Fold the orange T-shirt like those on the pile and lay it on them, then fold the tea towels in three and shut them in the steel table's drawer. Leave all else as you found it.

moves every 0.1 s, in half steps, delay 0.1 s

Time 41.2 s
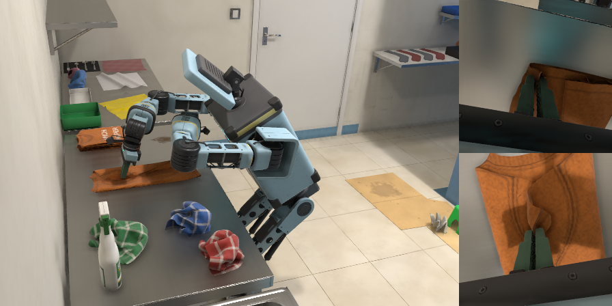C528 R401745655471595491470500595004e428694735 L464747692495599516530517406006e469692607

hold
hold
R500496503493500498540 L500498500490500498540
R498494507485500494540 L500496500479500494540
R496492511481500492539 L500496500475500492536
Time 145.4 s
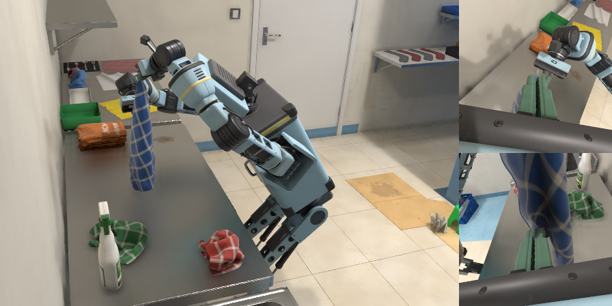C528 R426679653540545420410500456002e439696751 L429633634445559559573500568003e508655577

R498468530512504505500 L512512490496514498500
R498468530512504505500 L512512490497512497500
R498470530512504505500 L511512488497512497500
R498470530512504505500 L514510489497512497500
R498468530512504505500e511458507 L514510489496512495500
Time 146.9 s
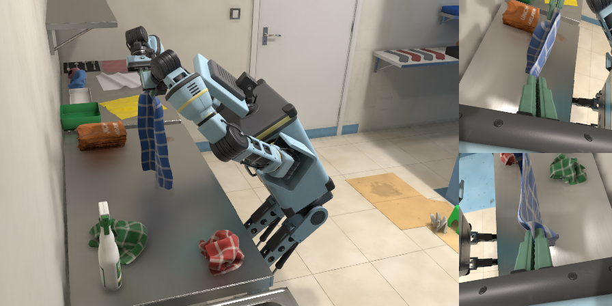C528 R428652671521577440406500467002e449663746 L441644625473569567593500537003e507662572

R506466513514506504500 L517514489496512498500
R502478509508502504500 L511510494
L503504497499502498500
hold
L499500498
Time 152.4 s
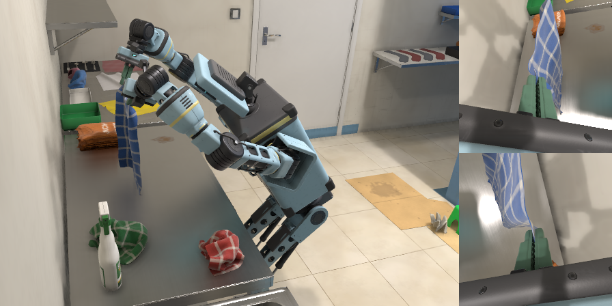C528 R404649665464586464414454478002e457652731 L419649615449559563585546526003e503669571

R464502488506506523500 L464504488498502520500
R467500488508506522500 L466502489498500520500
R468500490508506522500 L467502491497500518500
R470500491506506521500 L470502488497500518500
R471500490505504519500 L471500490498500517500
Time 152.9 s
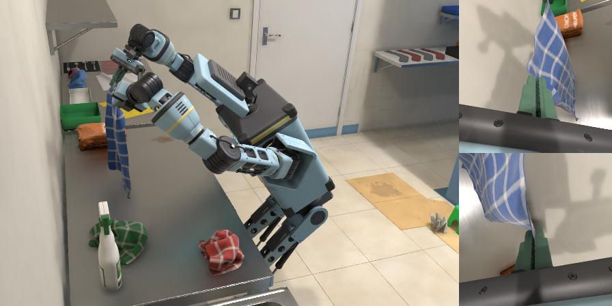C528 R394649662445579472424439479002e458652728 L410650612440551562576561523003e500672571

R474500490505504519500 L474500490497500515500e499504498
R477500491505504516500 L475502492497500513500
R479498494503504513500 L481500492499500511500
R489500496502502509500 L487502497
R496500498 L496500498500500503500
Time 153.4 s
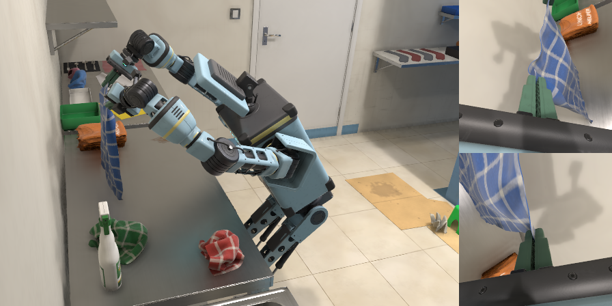C528 R388649660433571478432430479002e458652727 L404650610435544561568570522003e499674572

hold
hold
L500500500
hold
hold
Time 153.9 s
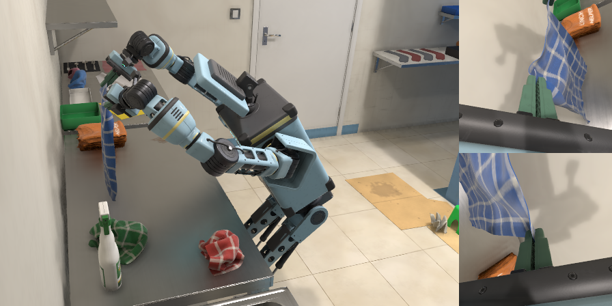C528 R388649660433571478433429479002e458652727 L403650610434544561567571522003e499674571

hold
hold
hold
hold
hold
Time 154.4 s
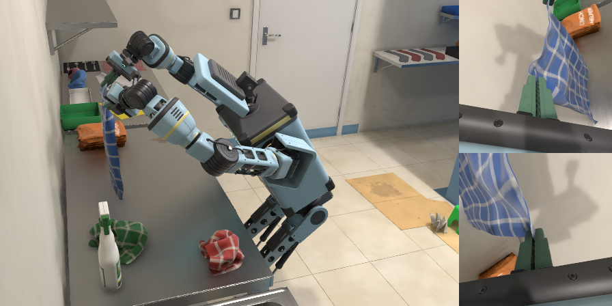C528 R388649660433571478433429479002e458652727 L403650610434544561568570522003e499674571

hold
hold
hold
hold
hold
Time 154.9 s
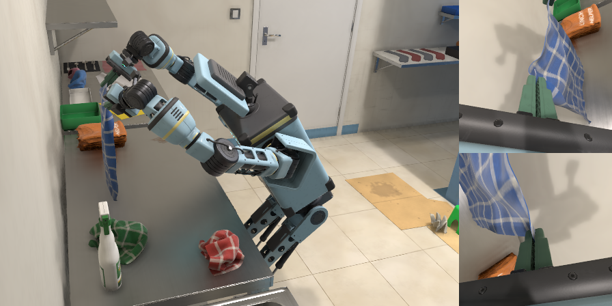C528 R388649660433571478433429479002e458652727 L403650610434544561568570522003e499674571

hold
hold
hold
hold
hold
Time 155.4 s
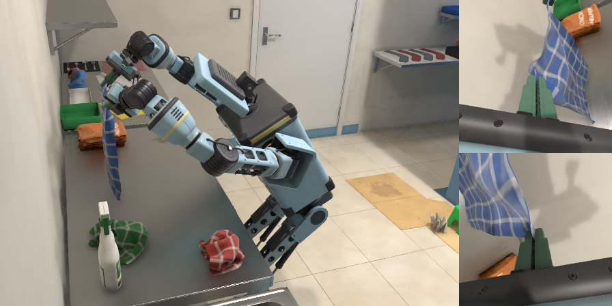C528 R388649660433571478433429479002e458652727 L403650610434544561568570522003e499674571

hold
hold
hold
hold
hold
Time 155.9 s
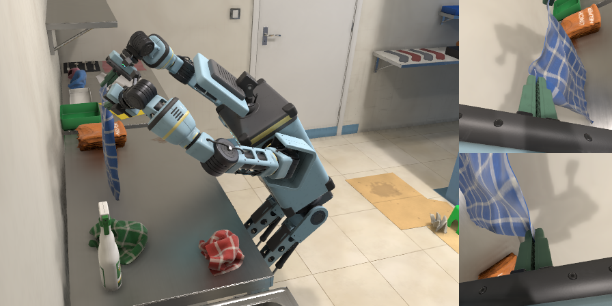C528 R388649660433571478433429479002e458652727 L403650610434544561568570522003e499674571

hold
hold
hold
hold
R507516505 L508516501
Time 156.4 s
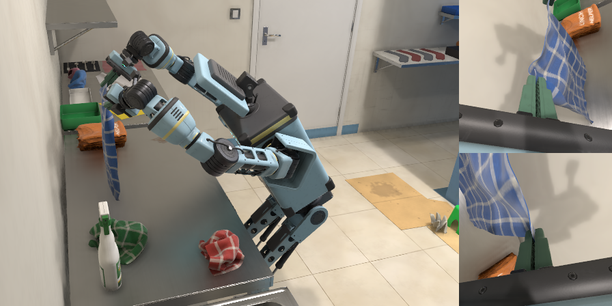C528 R388649660433571478433429479002e458652727 L403650610434544561568570522003e499674571

R514534507502500499500 L517534502
R515542509502500496500e478522531 L518542503502502499500
R518540509e478524531 L519538505
R524536511501500494500 L528538506502500496500
R534534513502500493500 L536536509504500492500
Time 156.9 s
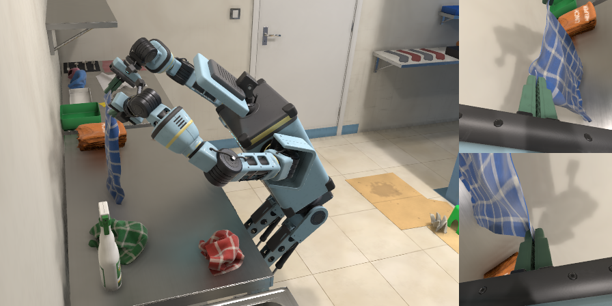C528 R392658662434572479431431478002e453657736 L408659611435544562568570522003e504682563

R540532514504500492500 L540534511502502490500
R540534514504500489500 L541534513502502490500
R539536512504500489500 L540534514502500490500
R539536512502500490500 L539534512502500490500
R539534512502500493500 L537536511504500492500
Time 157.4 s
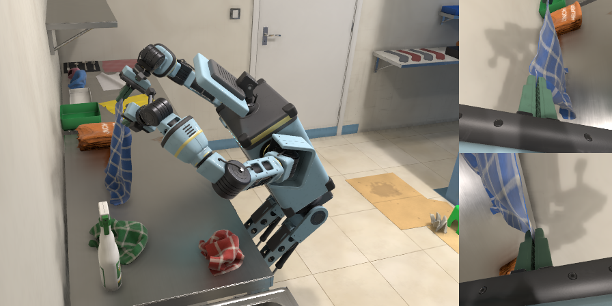C528 R402668665440578481426437476002e451660743 L419668614439548563574563524003e511687555

R536534512504500492500 L534536511502500493500
R534536511504500492500e498504520 L534536511502502493500
R534538511504500492500 L534538511502502493500
R536536512502500493500 L534538511502500493500
R536536512501500492500 L534538511501500492500e527512483
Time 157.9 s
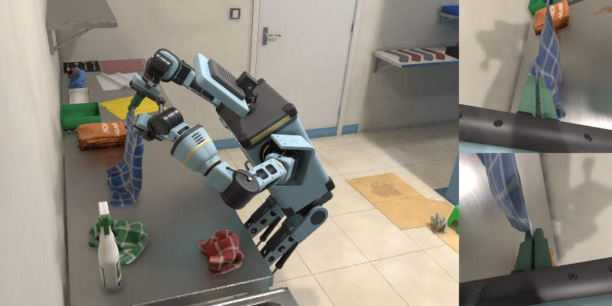C528 R412677668445582483422443475002e449662748 L429678617442550565578558525003e518692550

R533536512501500492500 L534536511502500493500e524510485
R533536512504500492500 L534534511502500493500e529508484
R534536511504500492500 L534536511504500492500e523512487
R536536512504500492500 L536536512504502492500e521514488
R536538512502500490500 L536538512501502492500
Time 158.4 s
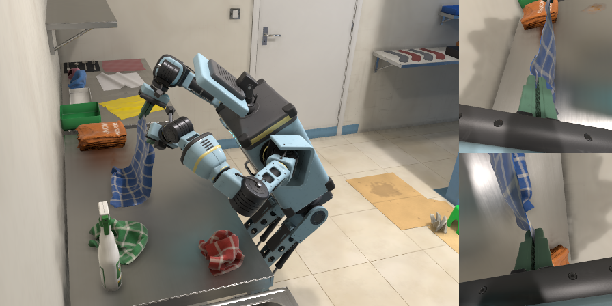C528 R422687672451586485418449474002e448665752 L438688620446552566581551527003e525695546

R539540512502500490500 L539540512501500492500
R540538514504500492500e503500516 L539538512504500492500
R539538512504500492500e504496515 L539538510504500492500
R539538512502500490500e499506511 L540538511502500490500
R539538512504500489500e495512509 L539540512502500490500
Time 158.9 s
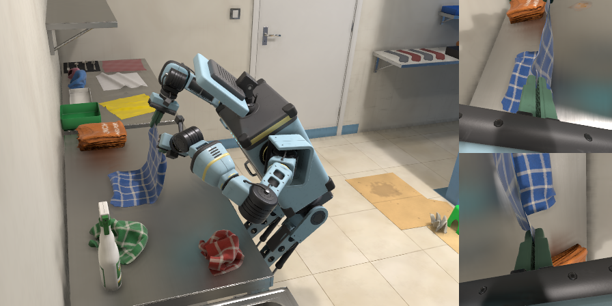C528 R434699675459590487414457473002e448667756 L450700624450555567586544528003e533699543

R539538512504500489500e496510508 L537540514502500490500
R539538512502500490500 L539538512502502490500
R540538514502500490500 L539538512502502490500
R539538512502500490500 L539540512502500490500
R537536511504500489500 L537538511504500489500
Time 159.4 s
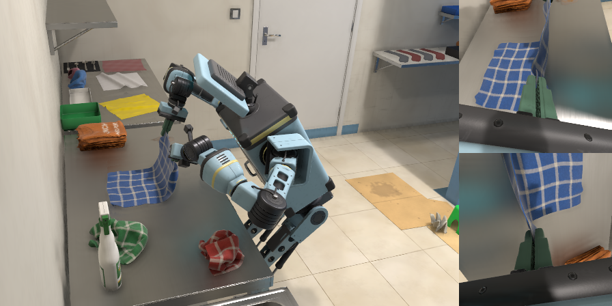C528 R443708678466593489411464472002e447670758 L459709627455557568589536528003e539702541

R536536512504500489500 L537536511504500489500
R536534512504500489500 L536534512504500489500
R536534512504500486500 L536534512503500487500
R536534512504500486500 L536534512503502487500
R533532512504500489500 L533532509504502489500
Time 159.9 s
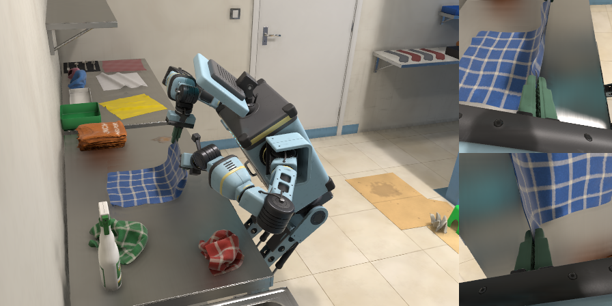C528 R453718681476597492408475471002e445674758 L470719630461560570592525530003e545705540

R522518508e498504501 L521520506502500493500
R507506502e501496502 L507506502
hold
hold
hold
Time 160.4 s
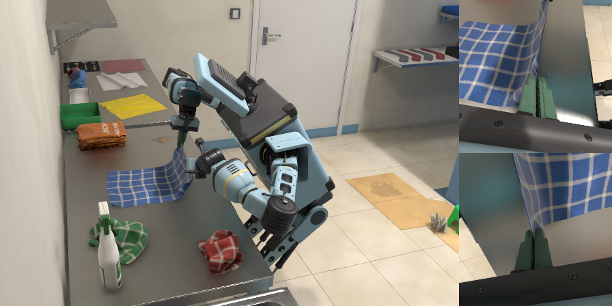C528 R457721683480598494407479471002e445674758 L473722631464560571593521530003e546705539

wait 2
R500500500500500497500
hold
R490502500502500496500 L488502502501500494500
R476502502504500492500 L476504502500500490500
R466504502503500487500 L468504503497498487500
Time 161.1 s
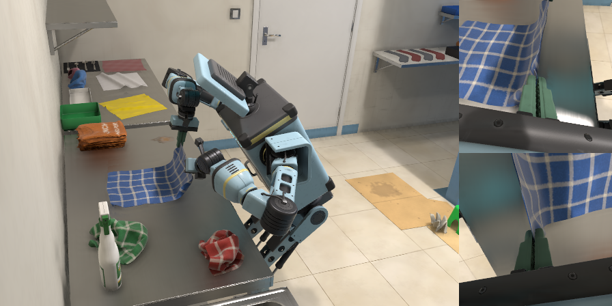C528 R455722683482598495406481470002e445676759 L472723632465561571594519530003e543705540

R466504502503500487500 L466504502497498487500e458492509
R468504503504500489500 L466504502499498486500e459490510
R468504503504500489500 L467504501499498486500
R466508499504500489500 L467508498497500487500
R467514498504500489500 L466514497497500487500
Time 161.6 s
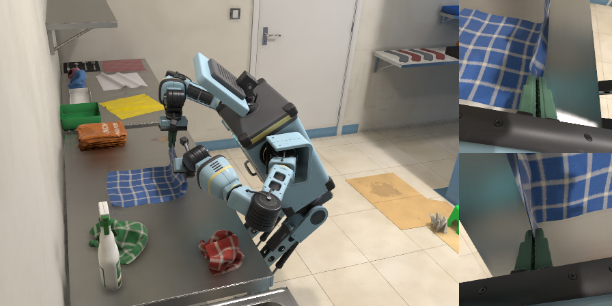C528 R446723683494600498405493470002e443680759 L462724632473567570595507531003e531704543

R469514497504500489500 L463514496498500488500
R469516497504500489500 L466514497498500488500
R468516495504500489500 L466514497498500488500
R469516497504500489500 L465516495498500488500
R469516497504500489500 L465516495497500487500
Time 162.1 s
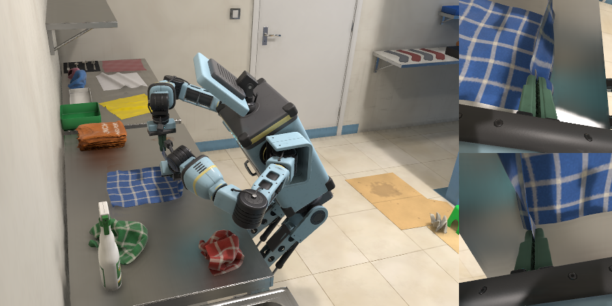C528 R437727683505600501405505470002e441684756 L453728631481570568595496530003e521705547

R469514497502500490500 L466514497497500487500
R471518496502500490500 L466518497497500487500
R475524495504500489500 L467524494497500487500
R476528493504500489500 L468528493497500487500
R475528495504500489500e496510480 L468528493497500487500
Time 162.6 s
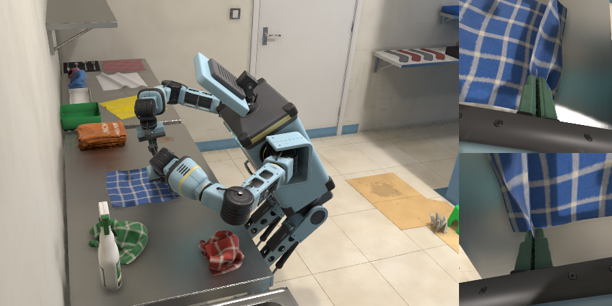C528 R430732682515599505406516470002e440689751 L444734629490574567594485530003e512707553

R475528495504500489500 L467528494496502485500e462496526
R476526493504500489500 L468526493496502485500e465496526
R483526496503500487500 L475524495497500487500
R490526498503500487500 L483526496497500487500
R494528499505500488500 L486528496497502487500
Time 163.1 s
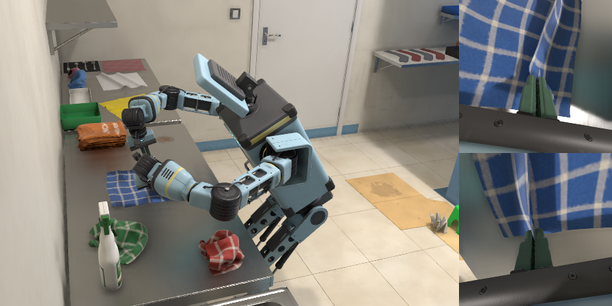C528 R424740680526596508408527471002e438693745 L436741628502576565592473529003e503707560

R496528498505500488500 L487528497497502487500
R496518498504500492500 L493518498498502488500
L497506500
hold
hold
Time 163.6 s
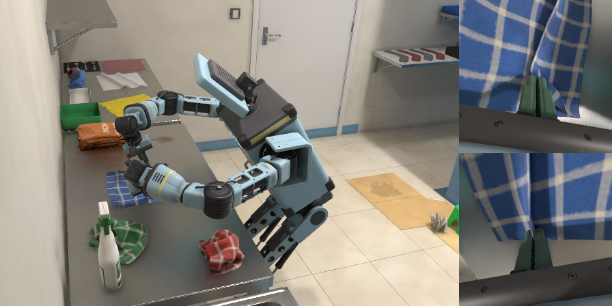C528 R423744680533594511411535471002e438696742 L434746627510577563589465528003e499709563

hold
R500498500499500498520 L500498500500500500519
L502496499
R500498500 L500496497
R500496500
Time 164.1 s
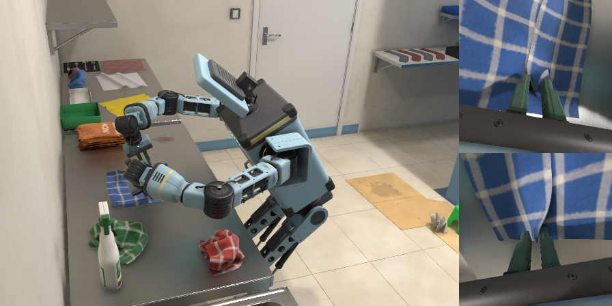C528 R423744680533594510411535471022e438696742 L434745627509577563590466528022e500708563

L499496498
R497496500500500503500 L502496496498500501500
R489494499 L507494476497500503500
R480492498500500503500 L510492453495500504500
R476492496498500504500 L511490441495502504500
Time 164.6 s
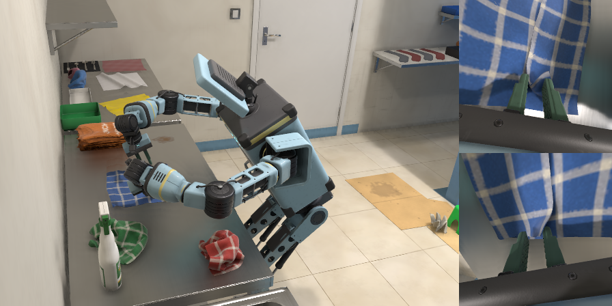C528 R421743680532594510410534471022e438695742 L435744623508578562590467529022e502707561

R475488495498500507506 L510490446494502502506
R472482492496500511500 L493482467488502507500
R468474490496500517500 L476472486480502514500
R467468491494500521500 L469468497476502515500
R467468491492500522500e505470506 L469470497477500513500
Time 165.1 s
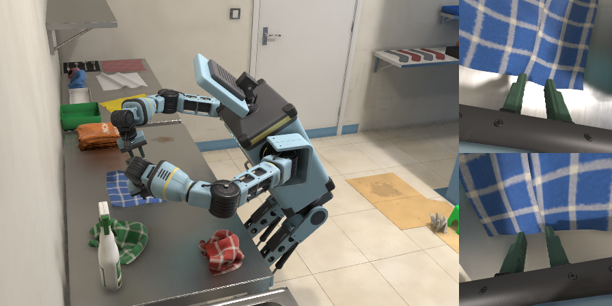C528 R413738678522597507407523470028e439692740 L433739614503585553593478530028e502701560

R467468491494500521500 L468468495479502515500
R467468488494500521500 L469468494479502515500
R467468488494500521500 L469468494477502516500
R468468490492500519500 L468468495477502516500
R468468490492500519500 L468468495479500515500
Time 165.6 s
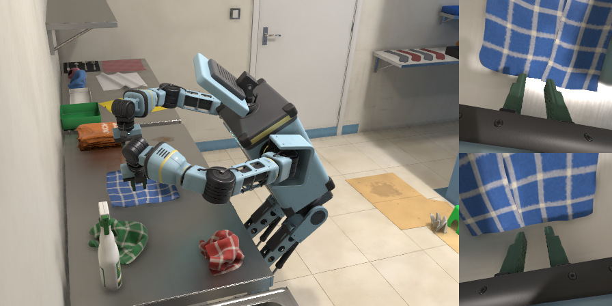C528 R404729675503600501405503469028e440685740 L424730612491594534595498531028e498692565

R468470490494500521500 L471468496480500514500
R479482494 L482480497486500509500
R493494498
hold
R502500499
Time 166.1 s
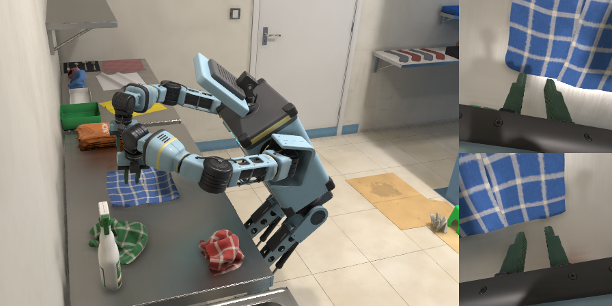C528 R399724674492600497405492470028e440683740 L419725611484596522595509531028e497688568

hold
hold
R492516496 L487516500497500497500
R480534491500500497500 L476534502495500494500
R473548489501500494500 L467546504494502492500
R470552486502500493500 L463550502494500492500
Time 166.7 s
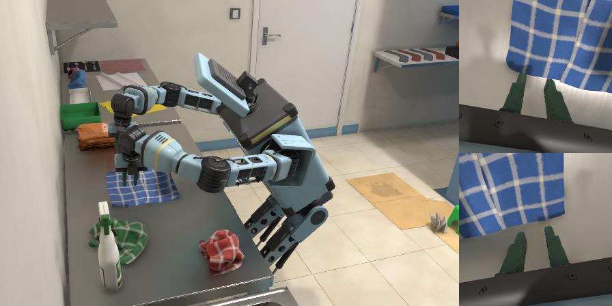C528 R397728672494600498405493470028e440687736 L416730612487597520595507530028e492690573

R472552484503500495500 L463550502494500492500
R472550484502500496500 L463550502492500491500
R474546487502500496500 L466546502494500492500
R477538491 L471538503495500494500
R488522495 L484522500
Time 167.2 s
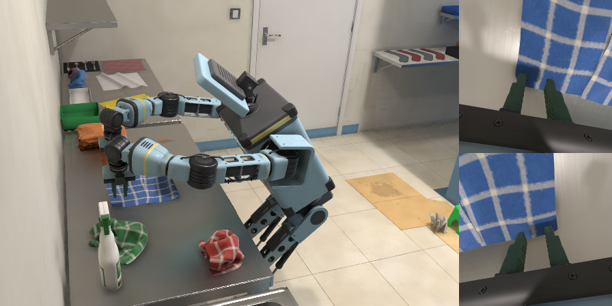C528 R388743668499600500405499469028e440694725 L406744612495599514595500530028e483695588

R497506497500502500500
R500498500
R500498500500500500500
hold
R500502500
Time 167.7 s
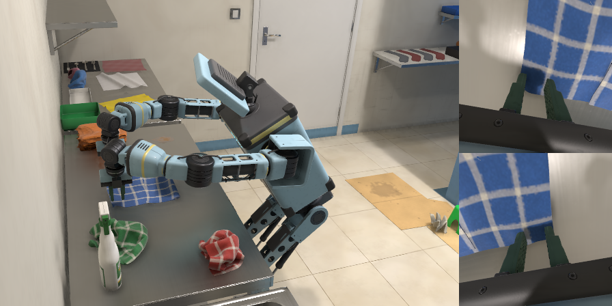C528 R388744668499600500405499470028e440695724 L405745612495599514595500530028e483696589

R498508501e500494500 L500508500
R498514501 L500516500499498498500
R498516501499500498500 L499520498
R498518501 L499518498
R498512501
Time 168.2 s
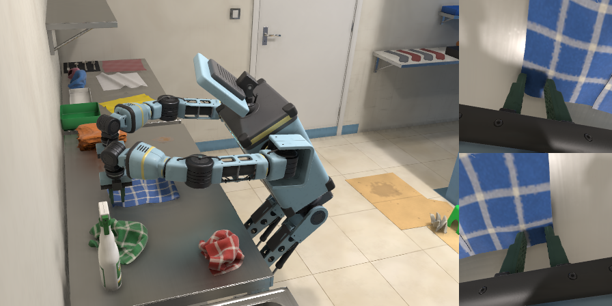C528 R387747668500600500405500470028e440696724 L405748612496599513595500531028e482698589

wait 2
L500500500
hold
R498502501 L500504500
R500506500 L500506500
R500508500 L500506500
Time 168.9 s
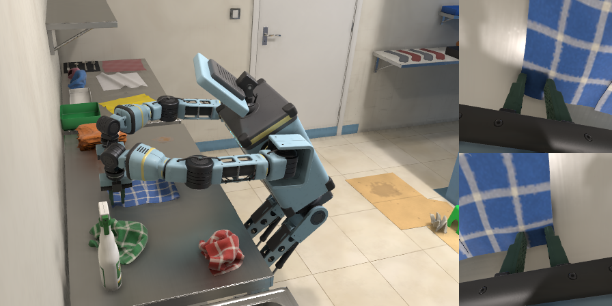C528 R387748669500600499405500470028e440696724 L405749612496599513595500531028e482698589

R500508500 L500506500
R500506500 L500508500
R500508500 L500508500
L500510500
R500510500
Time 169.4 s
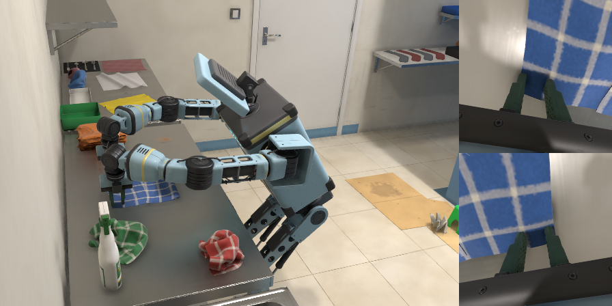C528 R387749668500600499405499470028e440697724 L405750612496599513595500531028e482698589

L500508500
R500508500502498499490 L500508500500500500490
R501508502502498499490 L503508500500500500490
R504510502502500499490 L506508501502500499490
R505508503 L504508502500500500495
R505508503500500500493 L504508502500500500491
R507508502500500500493 L507508502
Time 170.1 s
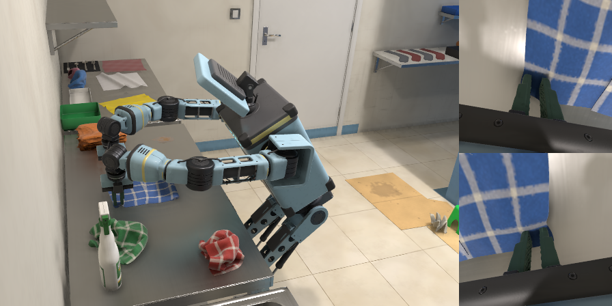C528 R388749669500600500405500469007e440697726 L406750612495599513595501531011e483698587

R507508502 L507508502500500497494
R507508502500500497495 L507508502499500498494
R505508503 L506508501500500500495
L503508500500500500495
L502508499502500499495
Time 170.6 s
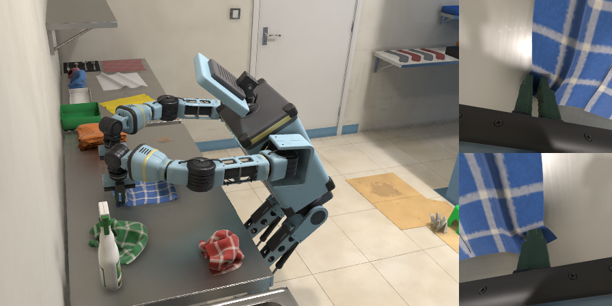C528 R390749669500600499405500469000e439696728 L407750613495599513595501531009e484698585

R501510502
L500508500
L500508500499500498500
hold
hold
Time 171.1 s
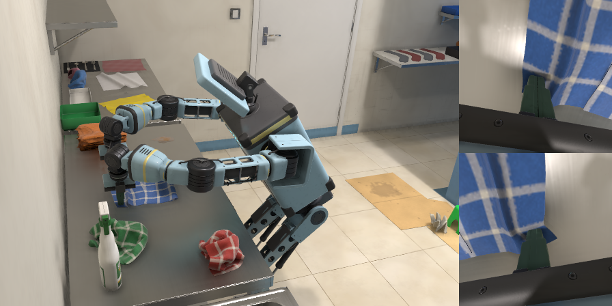C528 R390749669500600499405500469000e439697728 L408750613496599513595500531000e484698585

R500496500503500500500 L499496498
R500486500504500499540 L499484498500500500540
R499482498502500499540 L499480498497500500540
R500484500500500500540 L502482499496500498538
R500486500500500500533 L501486502496500498500
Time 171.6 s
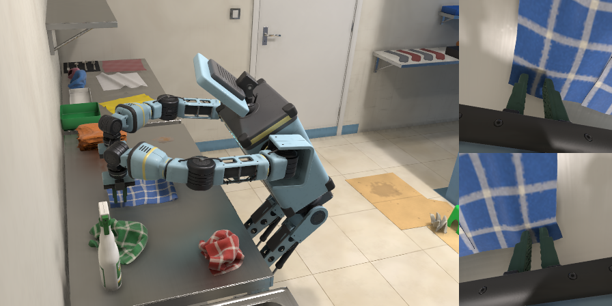C528 R390746669500600501405500469028e440695726 L408746612497599511595500531037e484696586

R500488500 L500488500496500498500
R500488500 L500490500496500498500
R500488500 L500490500496500498500
L500492500497500500500
hold
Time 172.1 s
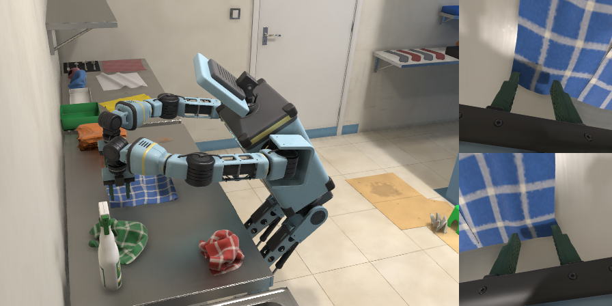C528 R390743669500600501405500470046e440694726 L408743613498600508595500531046e483694588

hold
hold
R500510500 L497512500497500500500
R500520500 L496522498
R500526500 L496526498497500500500
R500522500 L496524498497500500500
